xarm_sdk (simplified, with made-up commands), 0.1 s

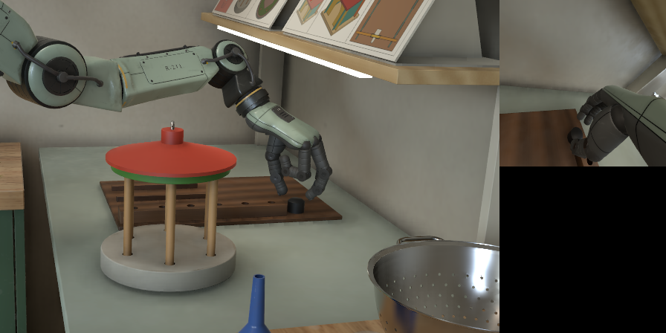R 837 -106 54, 11 -5 -99, 43 -90 9, 40, tips 19 26 149, 31 86 150, 8 86 149, -13 49 80. Base. Camera -92 -1070 436, 62 74 -25, 77 -63 5
arm.set_servo_cartesian([837.4, -105.7, 54.0, 174.8, -4.7, 26.1])
arm.set_gripper_position(297)
arm.move_thumb(19.2, 26.5, 148.7)
arm.move_index(30.6, 85.8, 150.2)
arm.move_middle(8.5, 85.8, 149.5)
arm.move_ring(-13.3, 48.6, 79.5)
base.move(0.0, 0.0, 0.0)

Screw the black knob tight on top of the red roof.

arm.set_servo_cartesian([836.6, -106.5, 50.3, 175.9, -3.7, 26.0])
arm.set_gripper_position(300)
arm.move_thumb(19.2, 25.9, 148.7)
arm.move_index(30.5, 86.0, 150.1)
arm.move_ring(-13.3, 48.7, 78.9)
